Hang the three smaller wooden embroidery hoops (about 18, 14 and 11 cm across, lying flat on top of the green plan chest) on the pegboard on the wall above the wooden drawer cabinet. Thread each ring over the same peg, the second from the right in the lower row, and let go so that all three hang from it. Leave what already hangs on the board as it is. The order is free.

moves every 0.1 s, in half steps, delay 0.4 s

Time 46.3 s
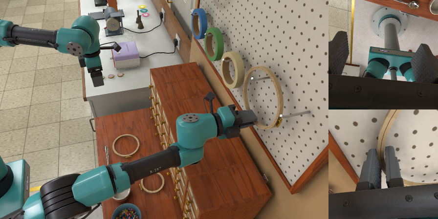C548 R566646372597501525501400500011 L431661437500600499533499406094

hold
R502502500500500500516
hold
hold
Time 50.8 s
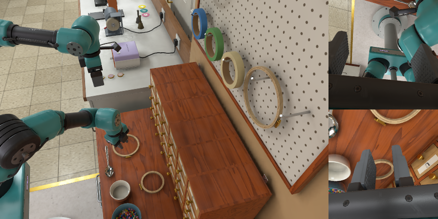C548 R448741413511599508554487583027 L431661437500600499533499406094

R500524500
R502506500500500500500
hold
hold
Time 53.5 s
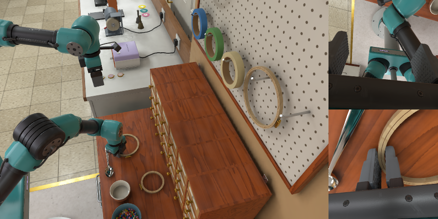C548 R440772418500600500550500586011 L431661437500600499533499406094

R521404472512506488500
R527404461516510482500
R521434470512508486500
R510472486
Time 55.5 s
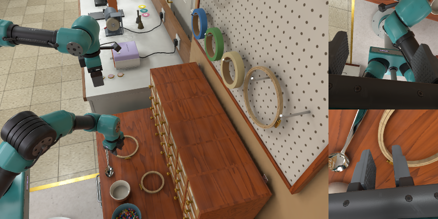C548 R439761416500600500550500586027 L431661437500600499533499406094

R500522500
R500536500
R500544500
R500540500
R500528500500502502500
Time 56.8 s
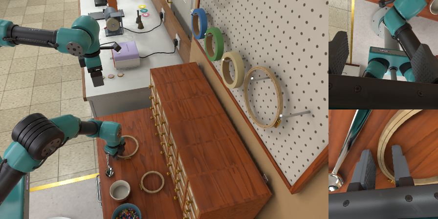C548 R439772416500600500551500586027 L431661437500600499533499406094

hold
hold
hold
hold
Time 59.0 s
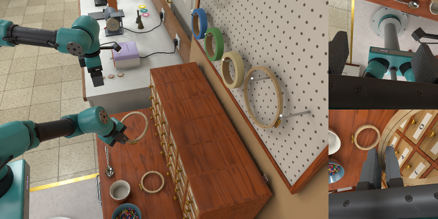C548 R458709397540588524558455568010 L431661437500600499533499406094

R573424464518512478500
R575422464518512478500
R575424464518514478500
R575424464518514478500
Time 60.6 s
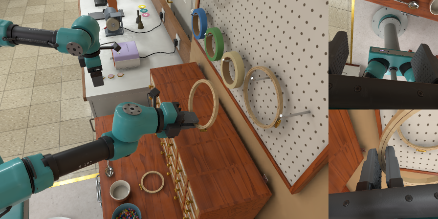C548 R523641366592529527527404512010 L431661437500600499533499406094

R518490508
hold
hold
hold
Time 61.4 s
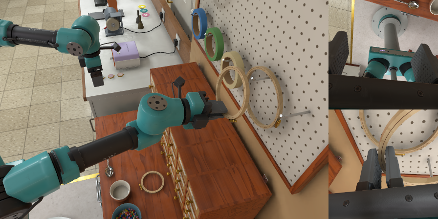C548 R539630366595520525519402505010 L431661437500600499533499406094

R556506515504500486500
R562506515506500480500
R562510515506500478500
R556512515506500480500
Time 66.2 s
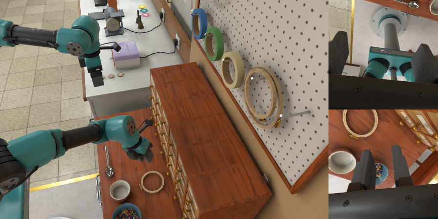C548 R480718379536593497586466462026 L431661437500600499533499406094

R486600516503508524500
R490592512502506518500
R494570508
R498546502500502502500
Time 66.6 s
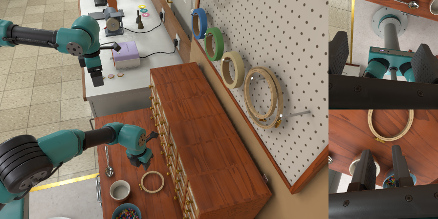C548 R476741384511599499588490453026 L431661437500600499533499406094

R500522498
hold
R500500500
hold
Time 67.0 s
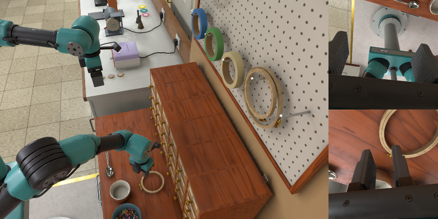C548 R474759386500600500586500449026 L431661437500600499533499406094

hold
R502508502
R504520502
R504536504500498500500
R502546504
R502540502
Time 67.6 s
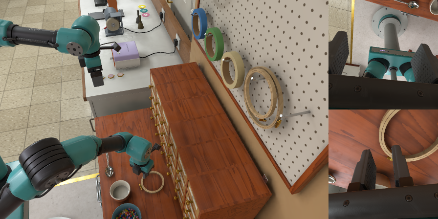C548 R474761386500600500586500449026 L431661437500600499533499406094

R500530500
R500516500
hold
hold
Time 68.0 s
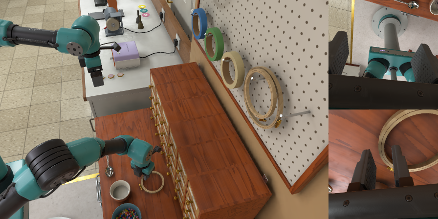C548 R475768387500600500587500450026 L431661437500600499533499406094

hold
R500500500500500500473
hold
hold
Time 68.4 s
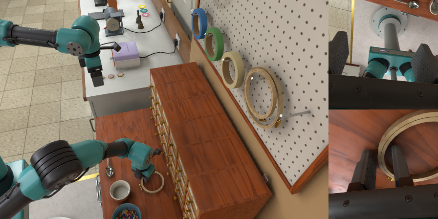C548 R475772387500600500586500450026 L431661437500600499533499406094

hold
hold
hold
hold
hold
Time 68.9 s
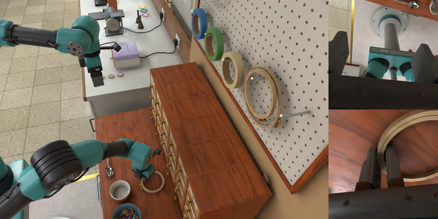C548 R475772387500600500586500450011 L431661437500600499533499406094

R492486498
R482468494
R474440493
R470420491
R474404487500496494500
R482398480498494486500
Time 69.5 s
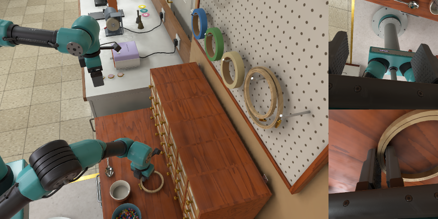C548 R473770387500600500586500450011 L431661437500600499533499406094

R490396478496492480500
R495398476495490476500
R501392474497488472500
R507392472497486470500
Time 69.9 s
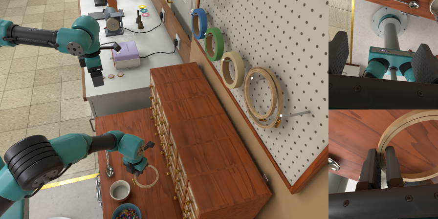C548 R468751384504600500587496451011 L431661437500600499533499406094

R511394472495486470500
R517396474495486468500
R525396475495486466500
R531396475495486466500
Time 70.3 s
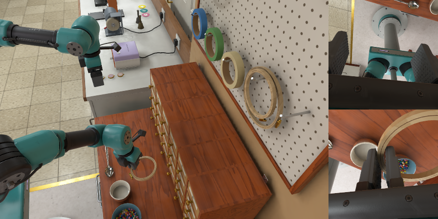C548 R467728378523597498589478459011 L431661437500600499533499406094

R544400479495486468500
R554402481497486466500
R562406483497484466500
R566406485495484468500
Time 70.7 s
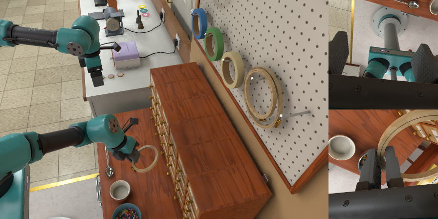C548 R472704373547588499584455470011 L431661437500600499533499406094

R570412489495486468500
R572412486495486468500
R572412488495484468500
R574412488495484468500
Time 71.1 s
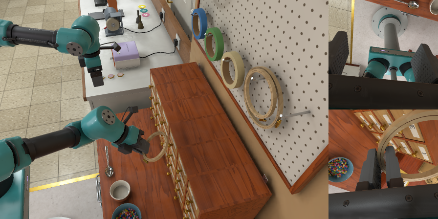C548 R484683369567574503573435481011 L431661437500600499533499406094

R576414490497486468500
R576416492497486470500
R574416492495486470500
R574416494495486472500
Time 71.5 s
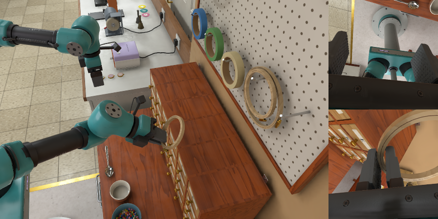C548 R500663366582557509558419491011 L431661437500600499533499406094

R578420496495486474500
R580422498495488474500
R578430502498490478500
R574438508500492484500
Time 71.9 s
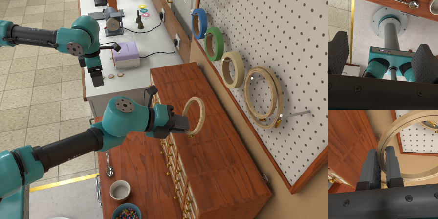C548 R516644364591538517539408500011 L431661437500600499533499406094

R560458509
R540478509500500496500
R522490508
hold
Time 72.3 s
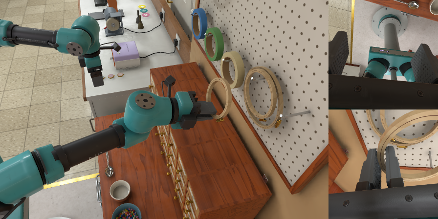C548 R533628364594523524523403505011 L431661437500600499533499406094

hold
hold
R508502502
R518502506502500498500
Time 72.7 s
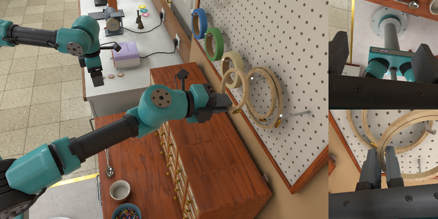C548 R541623366595521525520402506011 L431661437500600499533499406094

R532504509502500494500
R540504511502500490500
R546504511504500484500
R546502511506500480500
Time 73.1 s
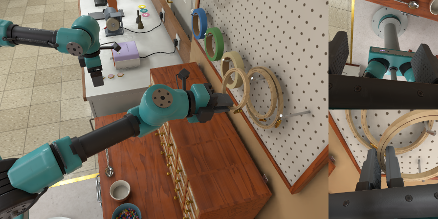C548 R542623366595520525520402505011 L431661437500600499533499406094

R544508513508500480500
R540512511506500482500
R534518509
R524520505502500496500
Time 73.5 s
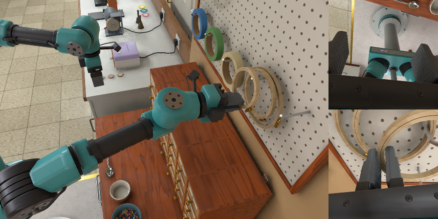C548 R551624368596511525511401503011 L431661437500600499533499406094

R514518506
R510516502
R506508502
hold
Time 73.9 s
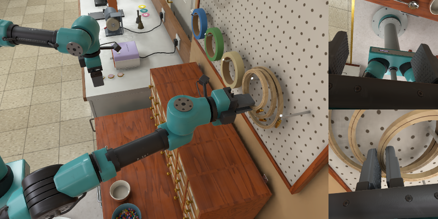C548 R559627371597501525501400500011 L431661437500600499533499406094

hold
hold
R500500500500500500500
hold
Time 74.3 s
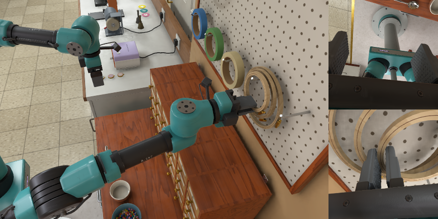C548 R561629371597500525500400499011 L431661437500600499533499406094

hold
hold
R500500500500500500516
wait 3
R496500498
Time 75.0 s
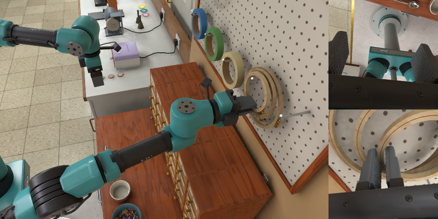C548 R561629371597500525500400500011 L431661437500600499533499406094

R482502496
R462502489500500504540
R438502483498498510540
R420502480494498518540
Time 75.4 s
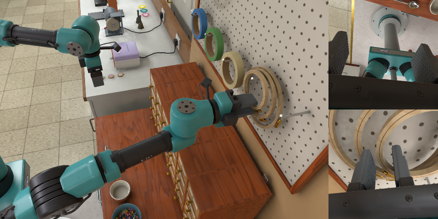C548 R561629371597500525500400500027 L431661437500600499533499406094

R413504476493500526540
R414508478491500530540
R412508478493500528540
R420506480494500522500
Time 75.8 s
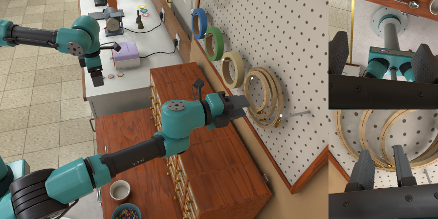C548 R553630369597503525504400500035 L432661437500600499533499406094

R442504483496500514500
R464504491498500508500
R484502496
hold
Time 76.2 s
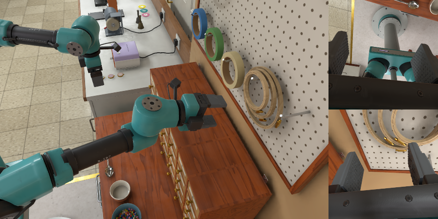C548 R533631364594523525523403505071 L431661437500600499533499406094

hold
hold
hold
R500500500
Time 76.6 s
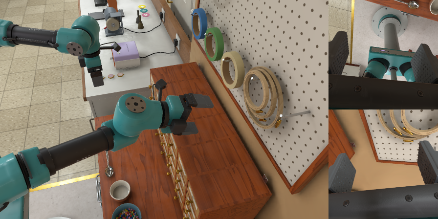C548 R524631361592530524529405507093 L431661437500600499533499406094

hold
hold
hold
hold
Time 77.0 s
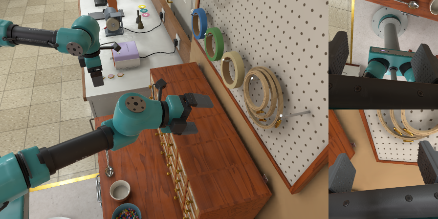C548 R524631361592530524529405507093 L431661437500600499533499406094

hold
hold
hold
hold
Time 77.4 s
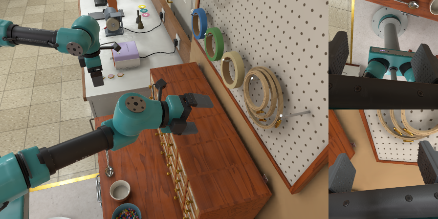C548 R524631361592530524529405507093 L431661437500600499533499406094

hold
hold
hold
hold
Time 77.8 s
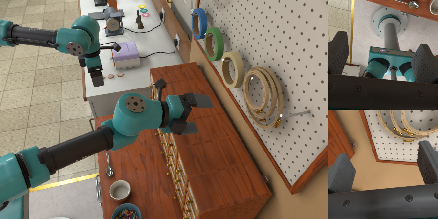C548 R524631361592530524529405507093 L431661437500600499533499406094

done
